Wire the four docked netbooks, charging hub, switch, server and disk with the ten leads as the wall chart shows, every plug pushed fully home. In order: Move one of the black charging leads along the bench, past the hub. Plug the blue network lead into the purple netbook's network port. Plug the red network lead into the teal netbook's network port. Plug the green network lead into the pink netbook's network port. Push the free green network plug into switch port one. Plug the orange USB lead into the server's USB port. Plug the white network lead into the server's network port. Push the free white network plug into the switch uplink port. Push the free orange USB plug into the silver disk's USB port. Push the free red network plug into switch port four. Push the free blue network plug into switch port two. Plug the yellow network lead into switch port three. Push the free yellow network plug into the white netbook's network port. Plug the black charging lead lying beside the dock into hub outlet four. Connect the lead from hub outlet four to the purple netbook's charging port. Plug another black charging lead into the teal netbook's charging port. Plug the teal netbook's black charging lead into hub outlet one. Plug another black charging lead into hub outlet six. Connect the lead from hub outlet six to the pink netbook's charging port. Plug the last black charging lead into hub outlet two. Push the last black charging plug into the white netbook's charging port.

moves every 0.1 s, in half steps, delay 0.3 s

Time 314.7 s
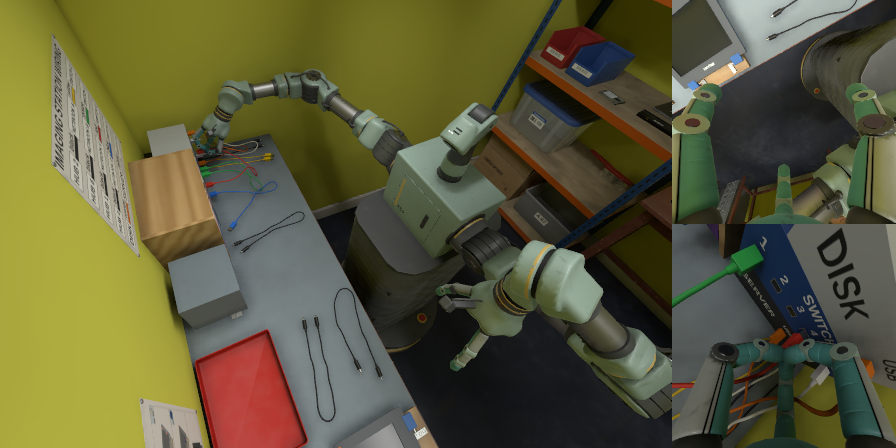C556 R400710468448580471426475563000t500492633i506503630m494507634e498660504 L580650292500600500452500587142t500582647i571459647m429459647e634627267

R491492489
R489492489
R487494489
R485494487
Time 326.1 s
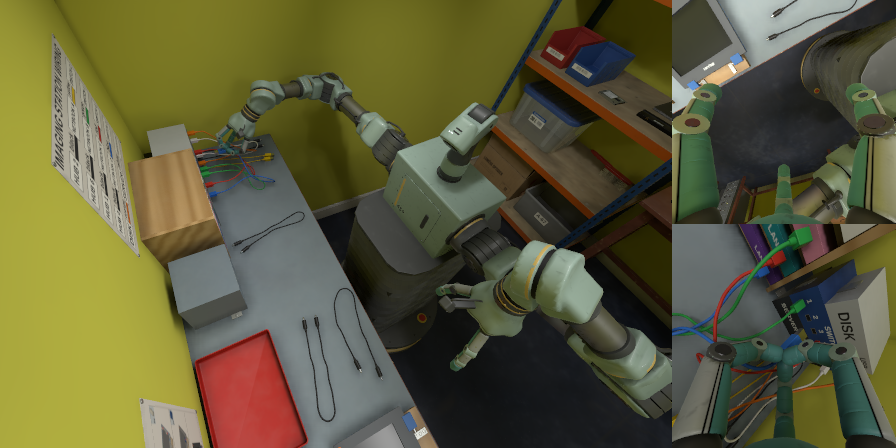C556 R421699458440574470427464559001t500491632i505503630m492506633e513668517 L580650292500600500452500587142t500582647i571459647m429459647e634627267

R469526484t500508494i493496495m511492491
R481514491t500507496i495497497m509493493
R492506495
hold
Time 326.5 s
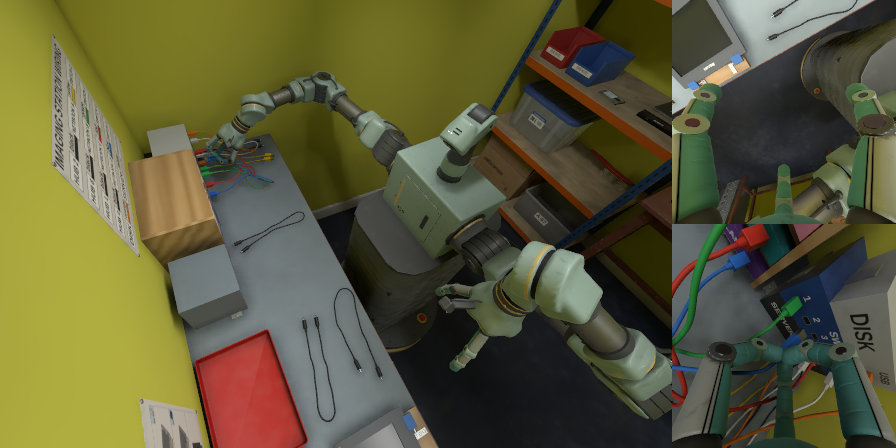C556 R412707456437573474431463563001t500491632i505503630m492506633e507666512 L580650292500600500452500587142t500582647i571459647m429459647e634627267

Rt500507495i494497496
hold
hold
hold
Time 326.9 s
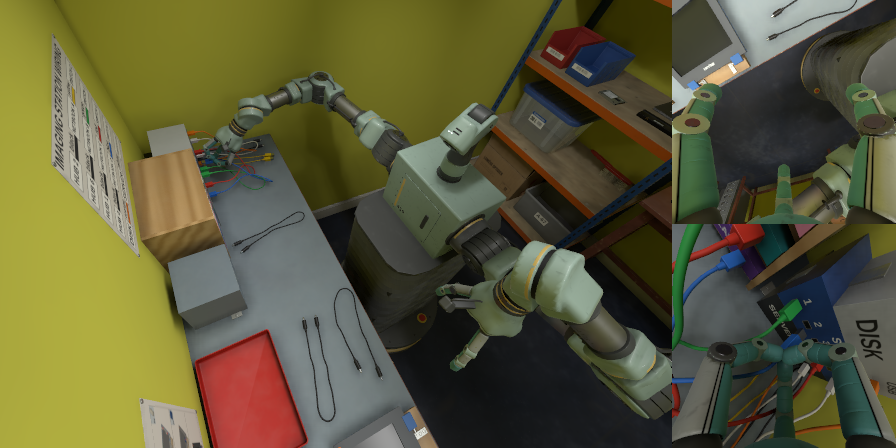C556 R410709455437573474432463563001t500491633i505503630m492506633e505665511 L580650292500600500452500587142t500582647i571459647m429459647e634627267

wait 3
R500496498498498498500
R496494496496498496500
R492492493494496494500
R491490491496496494500
R490494493496496494500
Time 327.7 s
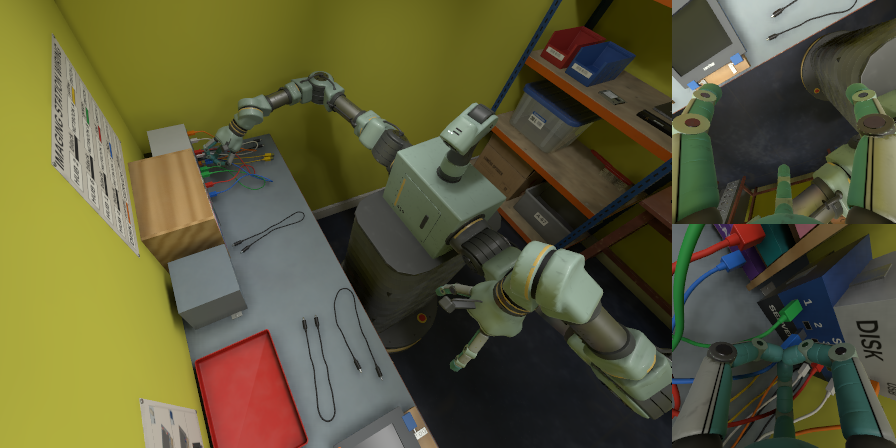C556 R410710455437573473431463563001t500491633i505503630m492506633e505665511 L580650292500600500452500587142t500582647i571459647m429459647e634627267

R492496497e487488487
R494500500e493488491
R496500500
R498500500
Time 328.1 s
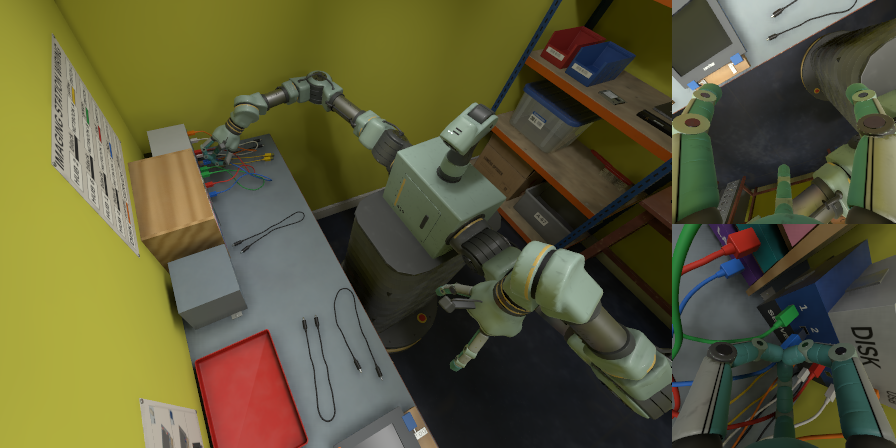C556 R408709454440574470429467562001t500491633i505503630m492506633e503664509 L580650292500600500452500587142t500582647i571459647m429459647e634627267

R498500502
R498498500
R498496498
R496494496
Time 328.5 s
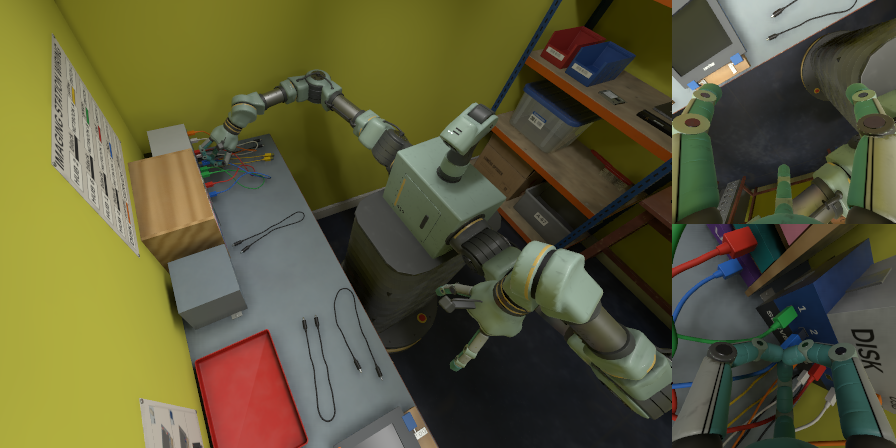C556 R407709454441575470428469562001t500491633i505503630m492506633e502662508 L580650292500600500452500587142t500582647i571459647m429459647e634627267

R496494496
R494494496t500508495i494496496m510493492
R492494495t500509494i493496495m512492491
Rt500510493i492495493m513492489
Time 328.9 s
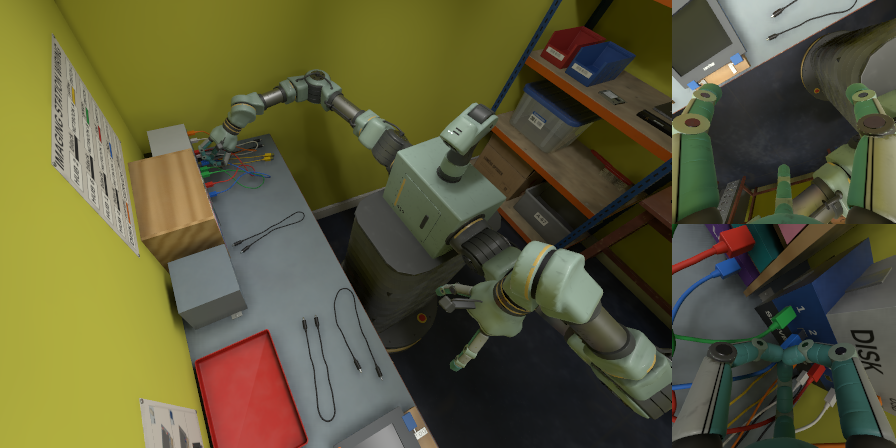C556 R406710454441575470428469562001t500491633i505503630m492506633e502662508 L580650292500600500452500587142t500582647i571459647m429459647e634627267

Ri491495493m513491489
hold
R496496496
hold
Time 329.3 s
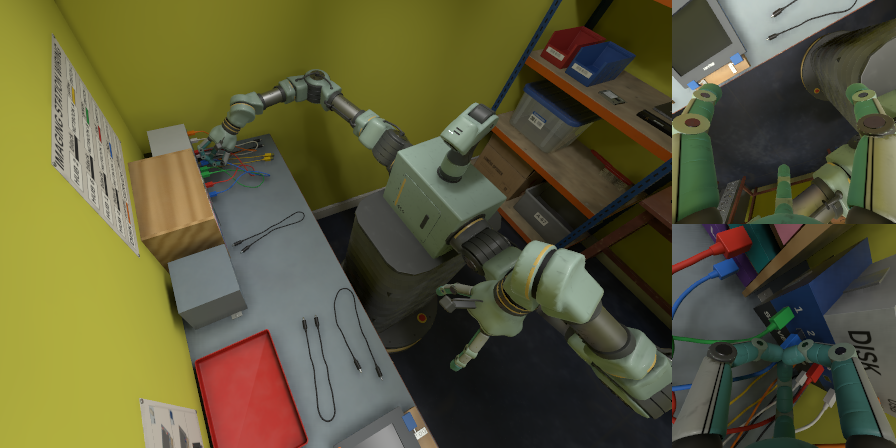C556 R406709454441575470428469562001t500491633i505503630m492506633e501662507 L580650292500600500452500587142t500582647i571459647m429459647e634627267

hold
R494496494
R490496493
R489496491
R488494493
R487494491
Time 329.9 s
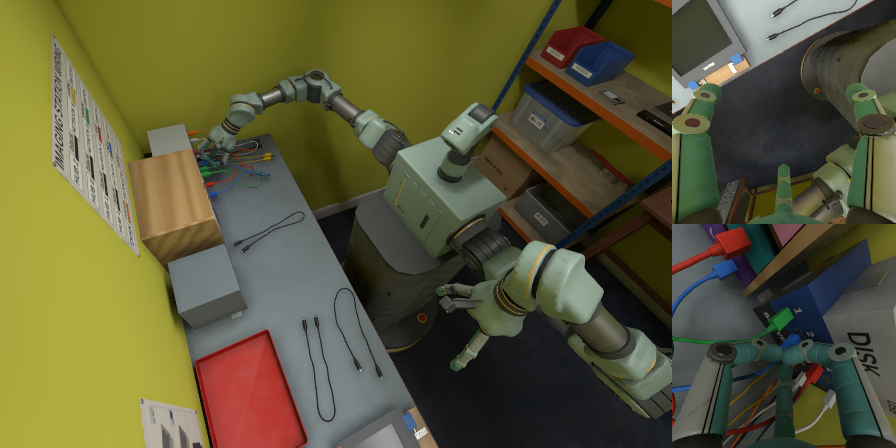C556 R405709453441575470428469562001t500491633i505503630m492506633e501662507 L580650292500600500452500587142t500582647i571459647m429459647e634627267

R483496491
R481496489
R479496488
R479496488
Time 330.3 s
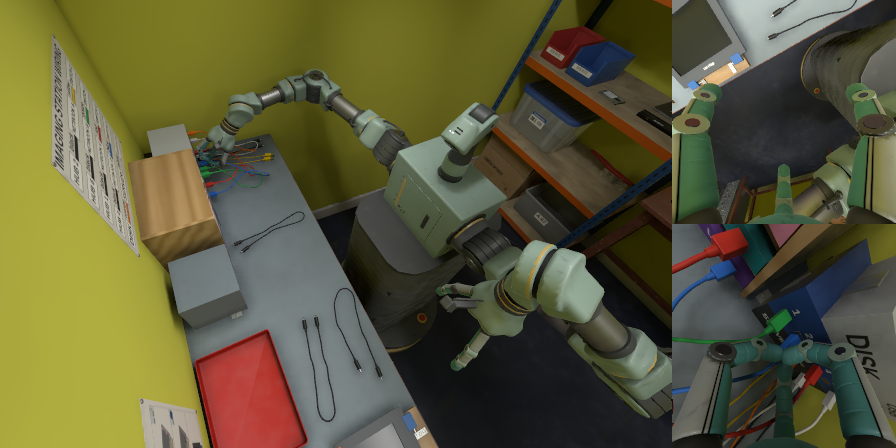C556 R405709453441575470428469562001t500490633i505503630m492505633e500661506 L580650292500600500452500588142t500582647i571459647m429459647e634627267

R481494489
R479494488
hold
hold
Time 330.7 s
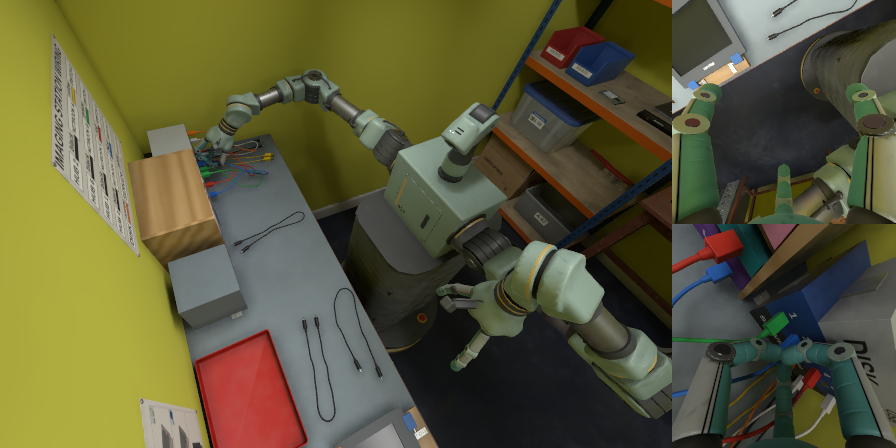C556 R404709453442575470428469562001t500490633i505502630m491505633e499661505 L580650292500600500452500588142t500582647i571459647m429459647e634627267

R498498498500500502500
hold
hold
hold
hold
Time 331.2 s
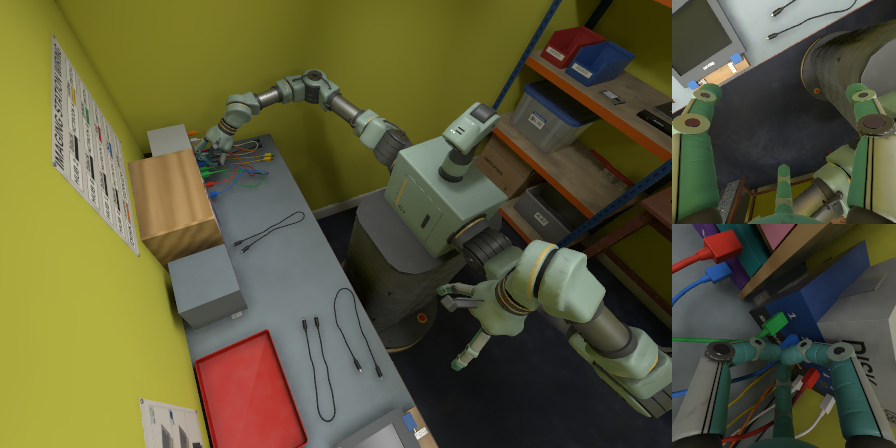C556 R404709453442575470428469562001t500489633i504502630m491504633e499661504 L581650293500600500452500588142t500582647i571459647m429459647e634627267

hold
R500496498502500502500t500510493i493496494m513493490
R506496500t500504496i499500498m506497494
Rt500497499i507505501m498502498
R510492503t500493501i510506503m494504500
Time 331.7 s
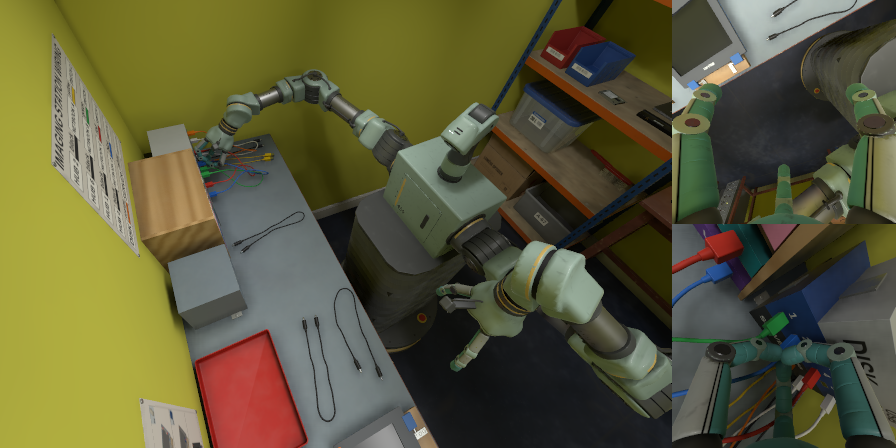C556 R404709452442575469428469562001t500490633i504502630m491505633e499661505 L580650292500600500451500587142t500582647i571459647m429459647e634627267

R526476508500502502500t500492501m493504501
R543462515500504500500t500493501i505503502m495502501
R549458518500516500500t500495500
R545462515500530498500t500499500
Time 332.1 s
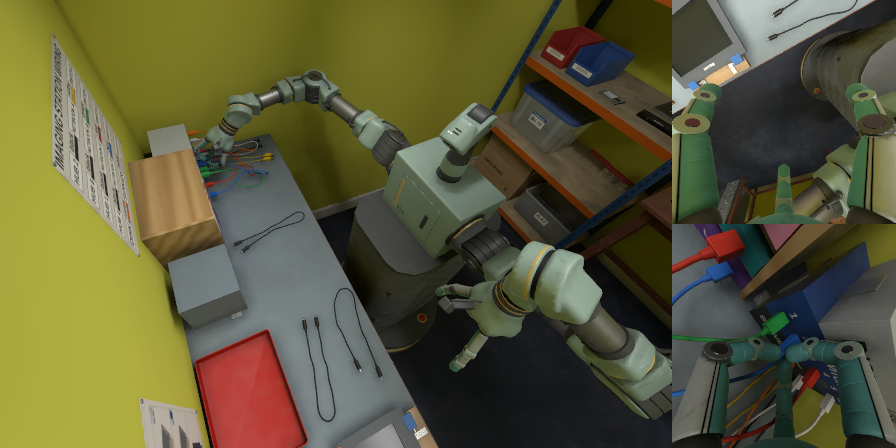C556 R404709453441575470428468562011t500486632i511506631m488507632e500661506 L580650292500600500451500587142t500582647i571459647m429459647e634627267

R541470513500546498500t500502500
R539472513502558498500
R539472513502566498500
R539472515502572498500
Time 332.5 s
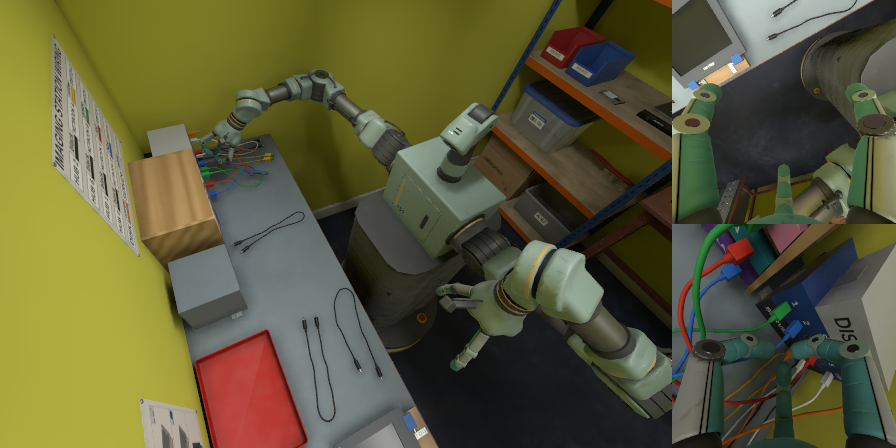C556 R411703456439575476435468569020t500481633i514508633m485508632e505663510 L580650292500600500452500587142t500582647i571459647m429459647e634627267

R539472515500576498500
R539476515500578498500e469456464
R537478513500578498500e463446453
R537480515500578498500
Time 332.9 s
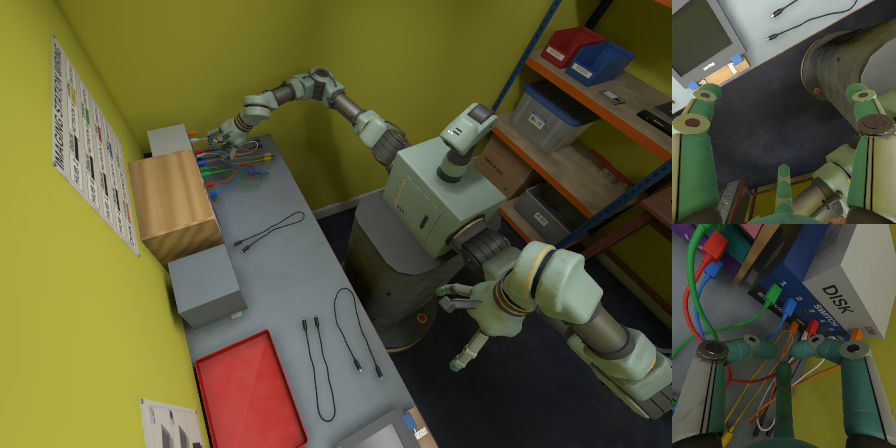C556 R417699459435576500463469587018t500483633i514508633m485508632e504661510 L580650292500600500452500587142t500582647i571459647m429459647e634627267

R535482515500578496500
R535486517500578496500
R533488516498578496500
R533492516498578498500
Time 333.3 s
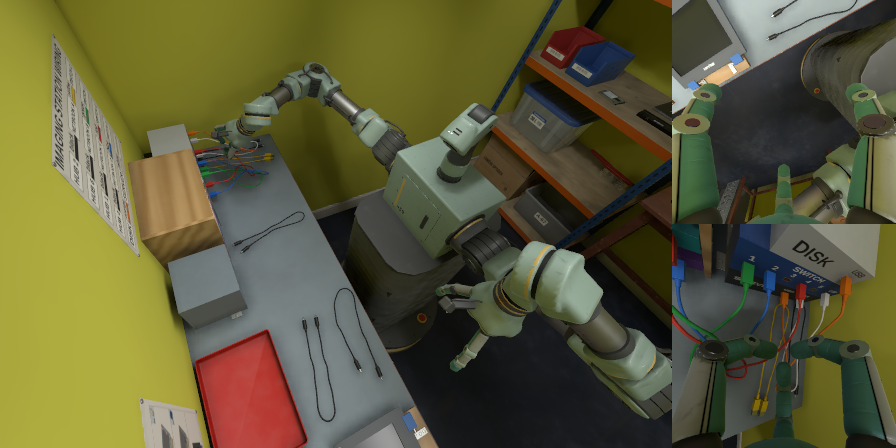C556 R423696462442577527504469595018t500483633i514508633m485508632e499654504 L580650292500600500452500587142t500582647i571459647m429459647e634627267

R533494516498576498500
R533498518498576498500
R531500518498576498500
R531504520498578498500
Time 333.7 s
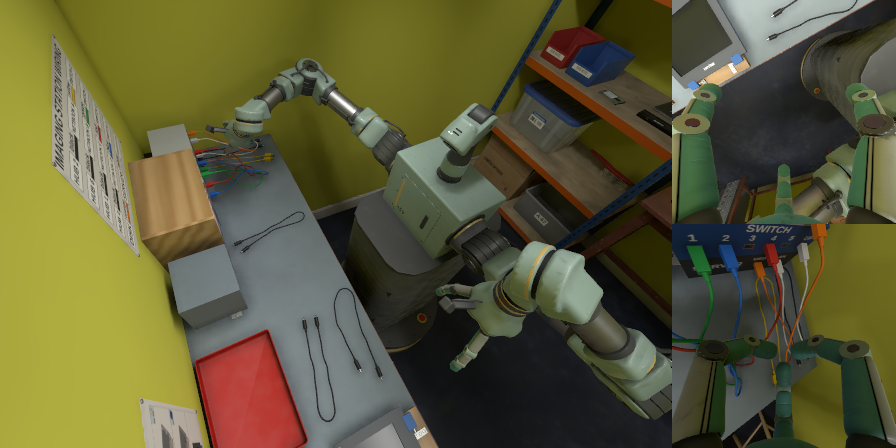C556 R429695465461579548543470585018t500483633i514508633m485508632e494647495 L580650292500600500452500587142t500582647i571459647m429459647e634627267

R529506520498578498500
R529508520498576498500e481488461
R528510522496576498500
R526512522496576500500
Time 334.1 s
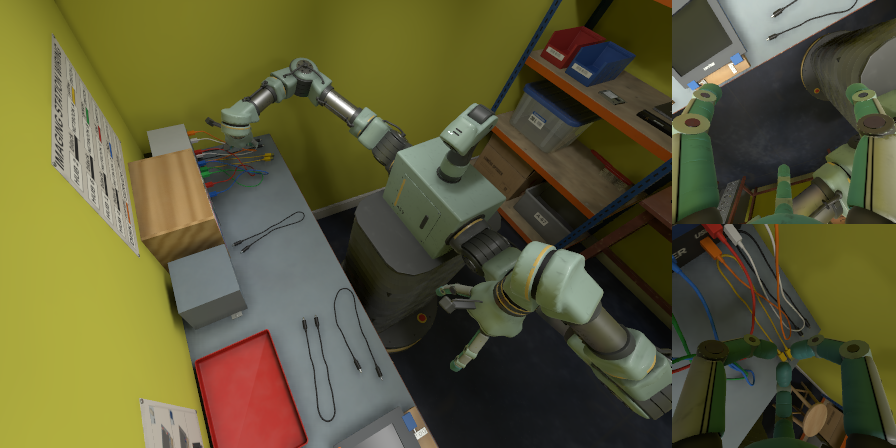C556 R434696468485580559575470559018t500483633i514508633m485508632e490643488 L580650292500600500452500587142t500582647i571459647m429459647e634627267

R526516522496576500500
R526518524498576500500
R526520524498576500500e489514487
R526522524498578502500
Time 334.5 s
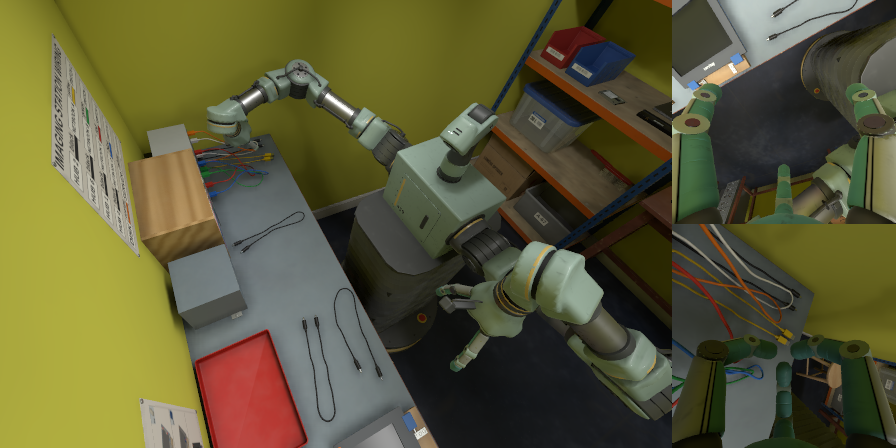C556 R440698472512581558593470523018t500483633i514508633m485508632e487642483 L580650292500600500452500587142t500582647i571459647m429459647e634627267

R524526524498576502500
R522530526498576502500
R518534523498572502500
R515536519498566502500
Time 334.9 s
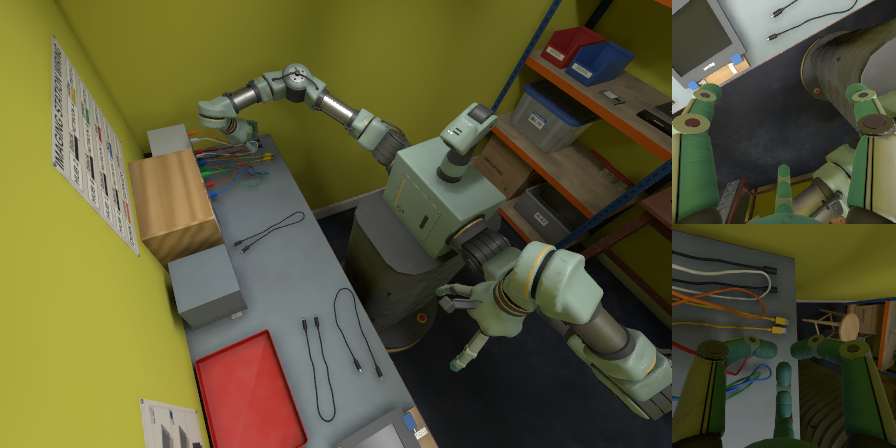C556 R444702475535582546594471482018t500483633i514508633m485508632e486644481 L580650292500600500452500587142t500582647i571459647m429459647e634627267

R511536517498558502500
R509534513498550502500
R505528510500540502500
R504524506500532502500
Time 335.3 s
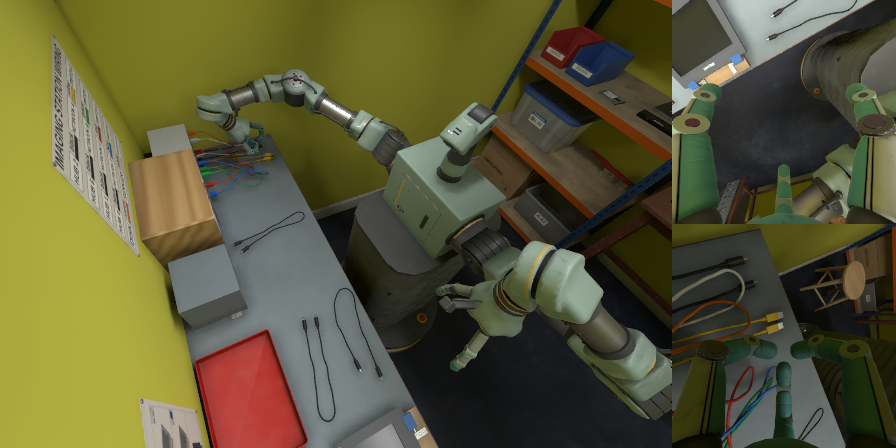C556 R447707478548582530582471450018t500483633i514508633m485508632e485650483 L580650292500600500452500587142t500582647i571459647m429459647e634627267

R502524506500522502500
R502522504
R502516502
R502508502500502500500
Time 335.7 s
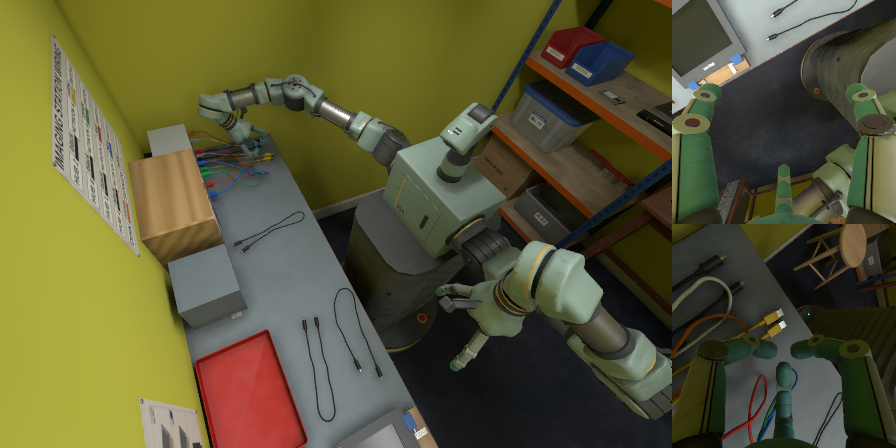C556 R448713479553583516565471430018t500483633i514508633m485508632e485655485 L580650292500600500452500587142t500582647i571459647m429459647e634627267

hold
hold
hold
hold
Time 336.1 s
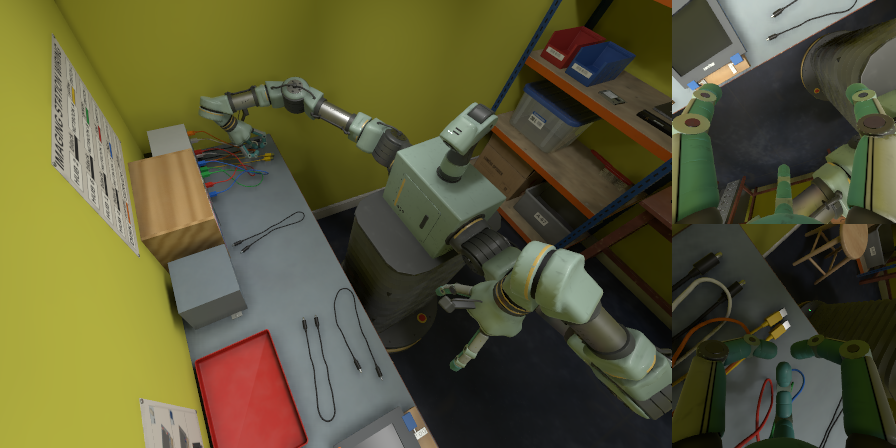C556 R448716480554583514563471428018t500483633i514508633m485508632e485658485 L580650292500600500452500587142t500582647i571459647m429459647e634627267

hold
R504496498
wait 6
R510516503500500502500
R518534503
R524552506502502502500
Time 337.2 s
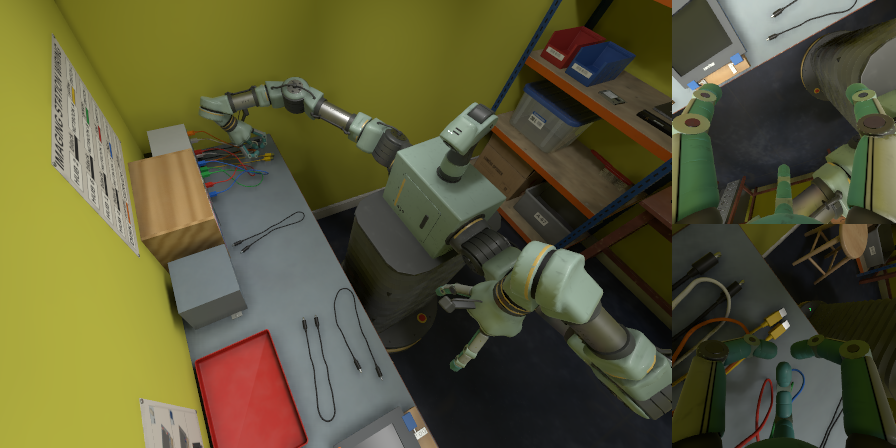C556 R448716480554583514563471428018t500483633i514508633m485508632e485658486 L580650292500600500452500587142t500582647i571459647m429459647e634627267

R524556506
R518552505500502502500
R514544503500502502500
R508534503
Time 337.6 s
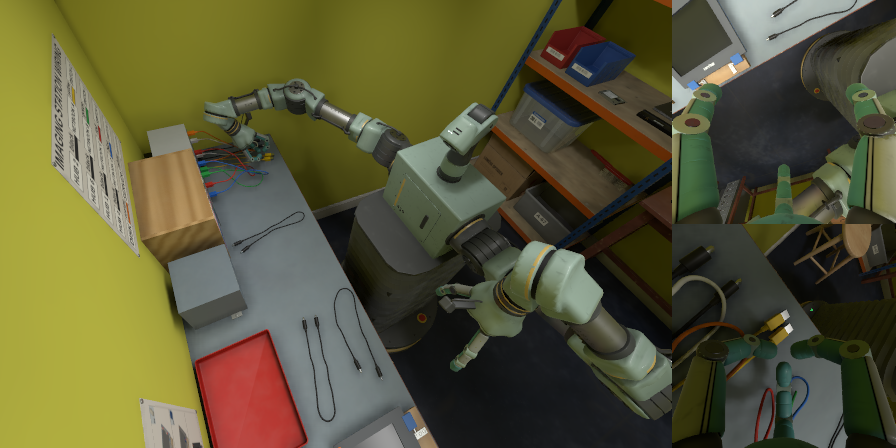C556 R450722480553583514563472427018t500483633i514508633m485508632e486661488 L580650292500600500452500587142t500582647i571459647m429459647e634627267

R506526500
R504514500
hold
Rt500503501i496498500m503498501
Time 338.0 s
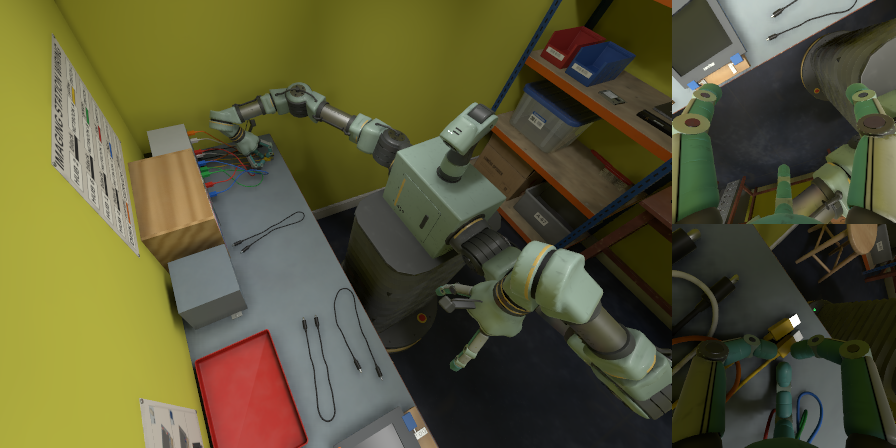C556 R452730481553584514562473426018t500483633i514508633m485508632e488666491 L580650292500600500452500587142t500582647i571459647m429459647e634627267

Rt500504501
Rt500504500i496497500m504497500
Rt500499500i500499500m505497500
Rm505497500
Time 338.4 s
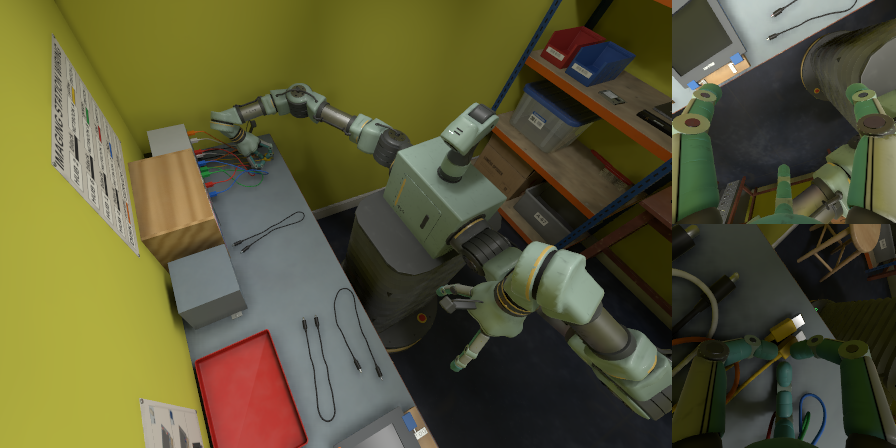C556 R452730481552584513562474426016t500484633i513508633m486509633e488667491 L580650292500600500452500587142t500582647i571459647m429459647e634627267

Rt500499500m505497500
Rt500501500i499499499m501499499
Rt500503499i496498498m504498497
Rt500504498i494497497m505497496
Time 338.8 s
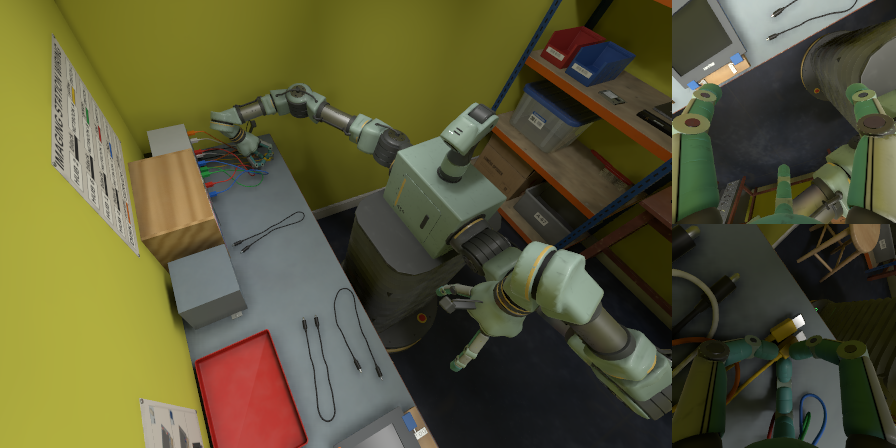C556 R452730481552584514562474426012t500484632i513507633m491505633e488667491 L580650292500600500452500587142t500582647i571459647m429459647e634627267

hold
hold
Ri496498498
hold
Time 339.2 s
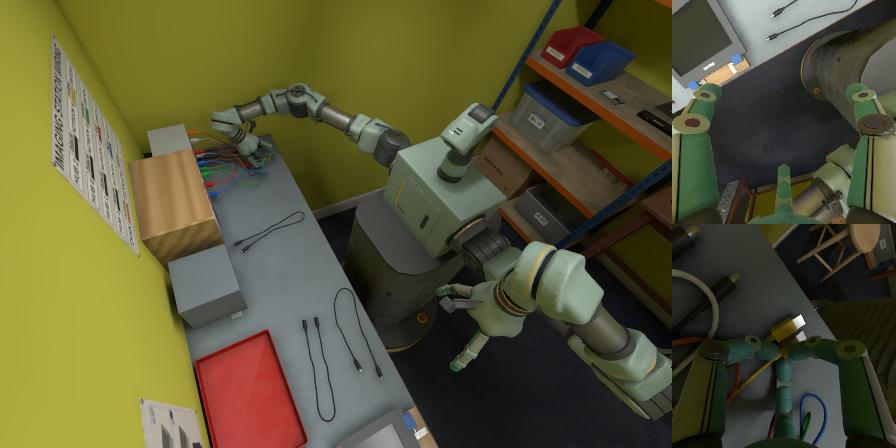C556 R452730481552584514562474426010t500485632i512506632m491505633e488667491 L580650292500600500452500587142t500582647i571459647m429459647e634627267

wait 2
R504502500
R504500500
R504498500
R504496498
R504492498t500503499
R504488498
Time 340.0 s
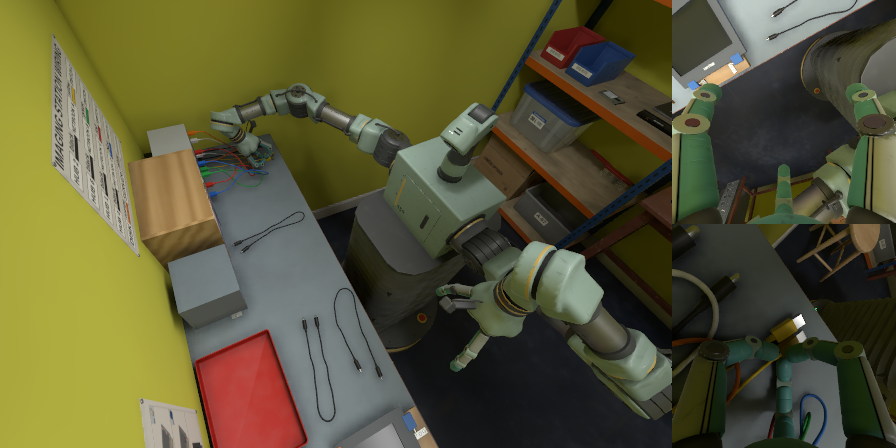C556 R452730481552584513562473426008t500485631i510505630m492505633e488667491 L580650292500600500452500587142t500582647i571459647m429459647e634627267

R504482498t500503499
R504474500i499500501
R504466500t500502500i500501502m501499499
R502460500
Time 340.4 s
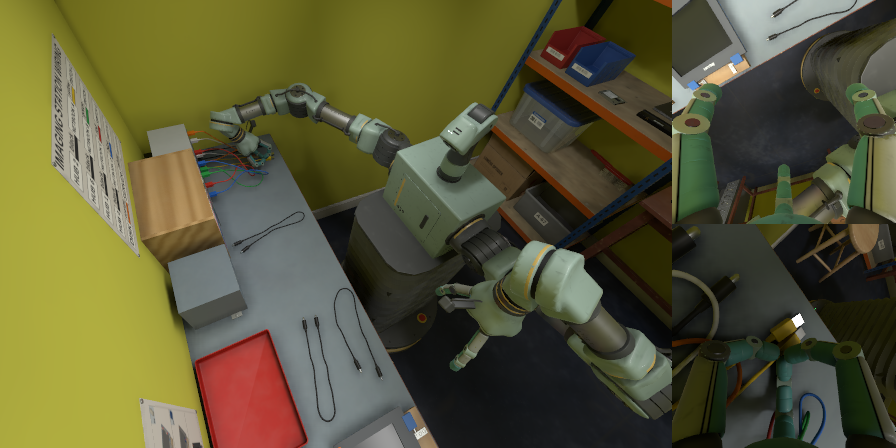C556 R452730481553584513562473426005t500486631i508504630m493504632e488666491 L580650292500600500452500587142t500582647i571459647m429459647e634627267

R502460500i500500501m502498499
R502462500
R502472500
hold
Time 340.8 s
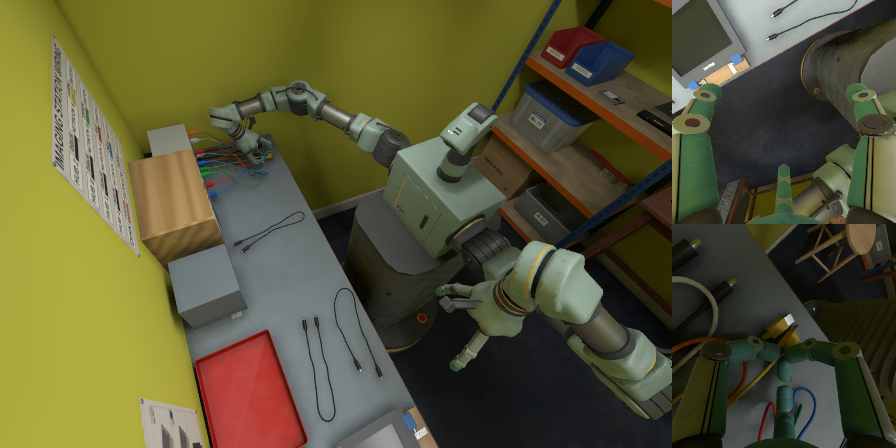C556 R452725481553584513562473426005t500487632i508505631m493505632e488664492 L580650292500600500452500587142t500582647i571459647m429459647e634627267

hold
hold
hold
hold
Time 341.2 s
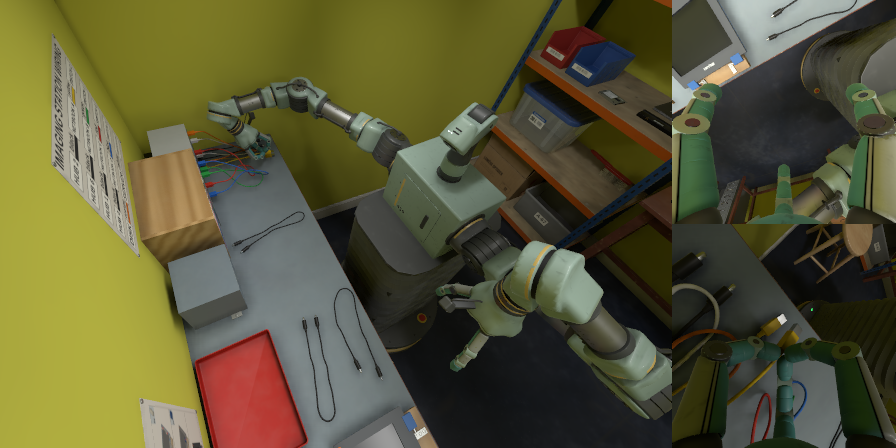C556 R452721481553584513562473426005t500487632i508505631m494505633e488661492 L580650292500600500452500587142t500582647i571459647m429459647e634627267

hold
hold
hold
hold
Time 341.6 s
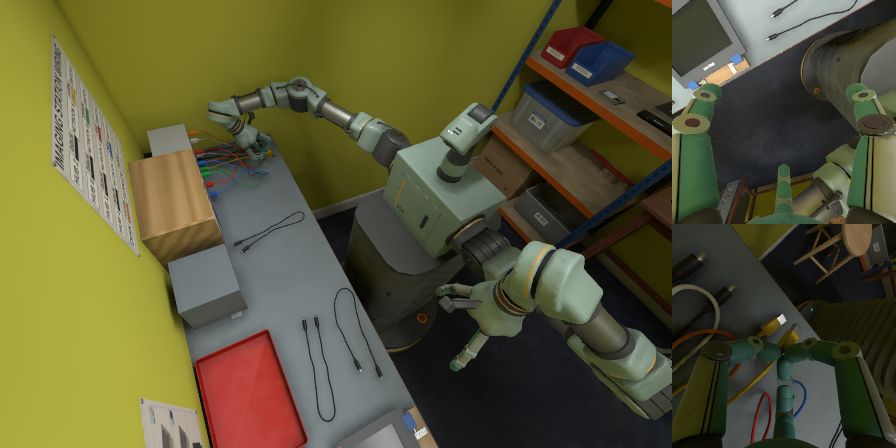C556 R452721481553584513562473426005t500487632i508505631m494505633e488661492 L580650292500600500452500587142t500582647i571459647m429459647e634627267

R516488497500498502500t500504498i497498498m505496496
R530476496500494502500i496498497
R551458494500484502500t500505497i495498497m506495495
R567446493500472500500t500504498i497499498m505495496
R581432486500458500500
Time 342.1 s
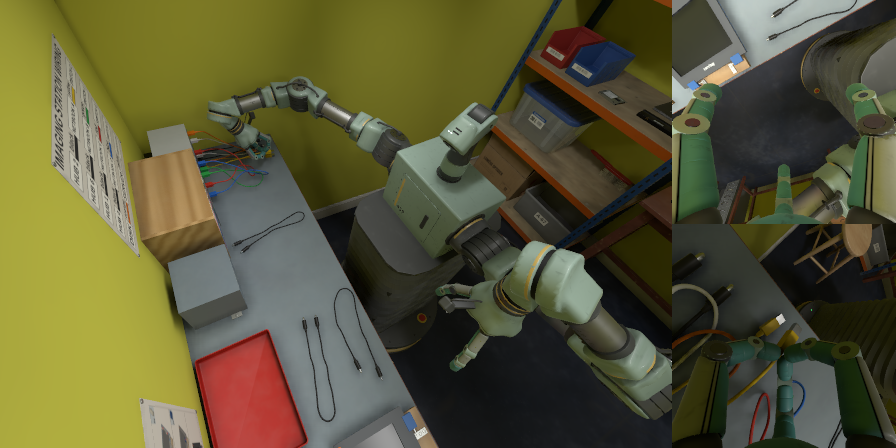C556 R453720481552584514563473427004t500487632i508504631m494505633e489661492 L580650292500600500452500587142t500582647i571459647m429459647e634627267

R590424476500446500500t500505497i495498497m507495495
R593418465498438502500t500506496i494497496m508494493e542440529
R592414454498432502500t500507496i493496495m509493492e535424513
R586416446498428500500t500508495i492496494m511492491
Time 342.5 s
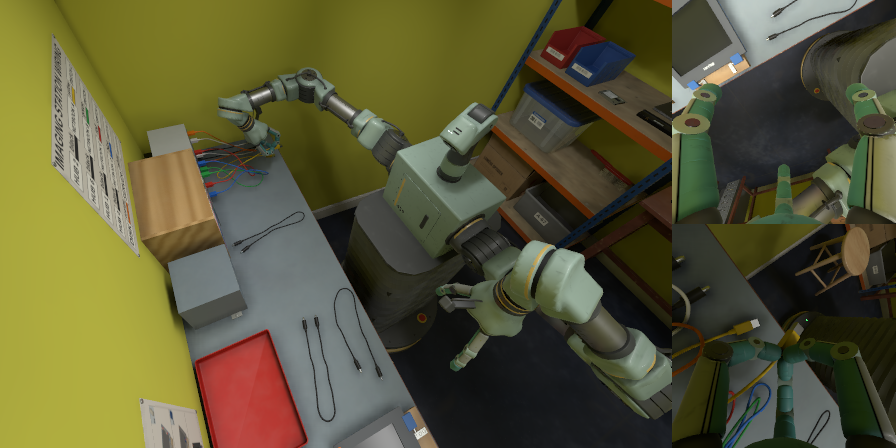C556 R463711480549585522574474438003t500488632i507504631m494505633e495657500 L580650292500600500452500587142t500582647i571459647m429459647e634627267

R581418440500428500500t500509494i491496493m512491490
R571422433498428500500t500509494i490497493m512490489
R563426428498428500500
R555432426498426500500t500510494m512490489
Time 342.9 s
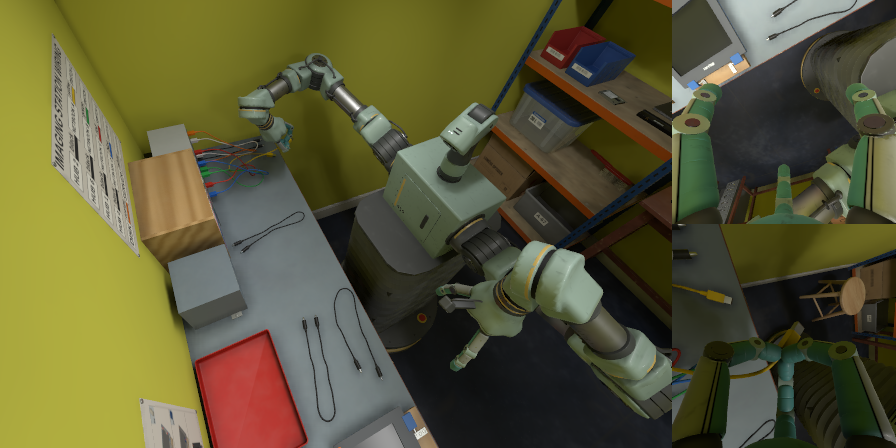C556 R477698472535586538592475471002t500488632i507501630m495506633e501646503 L580650292500600500452500587142t500582647i571459647m429459647e634627267

R550436423498426500500
R546438421498428498500
R542440421498428498500
R540440421496428498500
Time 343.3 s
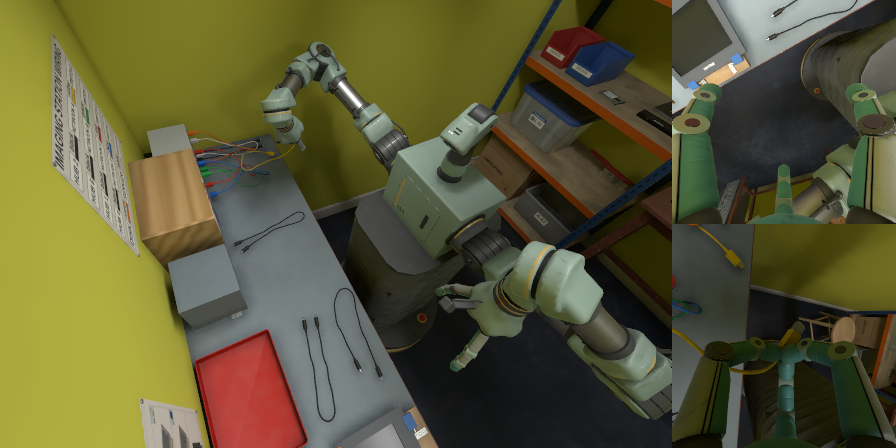C556 R485688462519586547597475506001t500489632i506501630m495506633e502635499 L580650292500600500452500587142t500582647i571459647m429459647e634627267

R538440421496428500500
R536440420496428500500
R534440420496426500500
R534440420496426498500
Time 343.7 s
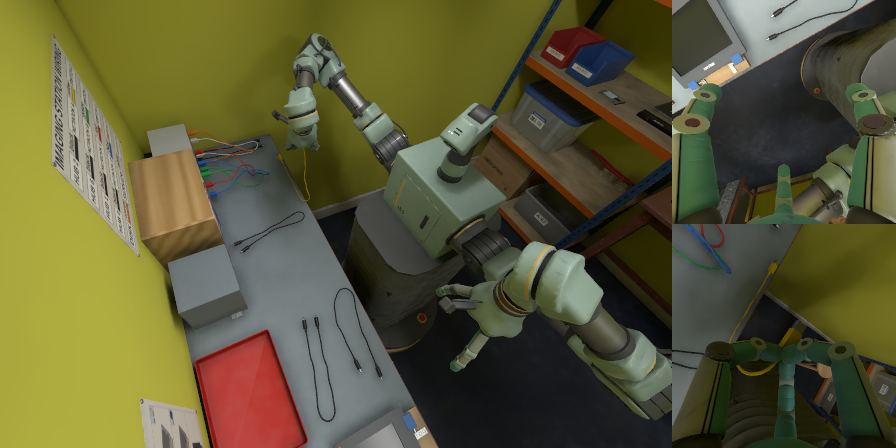C556 R492677448496586550583475550001t500489632i506501630m495507633e500625489 L580650292500600500452500587142t500582647i571459647m429459647e634627267

R532438420498428498500e508452444
R530436418498428498500
R526436416498428498500
R526434414498428496500
